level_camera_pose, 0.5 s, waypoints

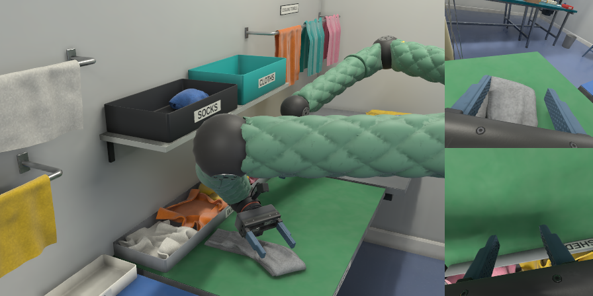R 200 581 1366, -8 100 5, -48 0 -88, 60. L 128 632 995, 44 34 -83, -88 0 -47, 79. Base. Camera 684, 0 34 94, 100 1 0
R550645592492600505452500412060 L532658499544534417412500453079 B500500500

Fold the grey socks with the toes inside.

R550645591492600505452500412060 L530652502542555428414498448094
